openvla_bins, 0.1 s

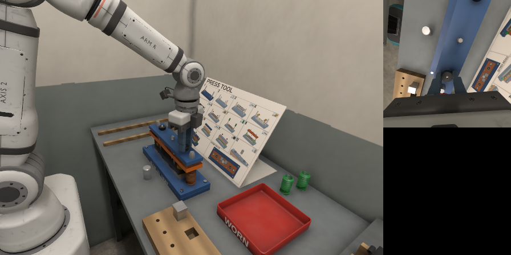R -20 55 668, -5 89 44, 56 -34 75, 25. Base. Camera 490, 4 -90 -44

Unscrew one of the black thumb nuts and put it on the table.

128 128 128 130 90 110 1 128 128 128
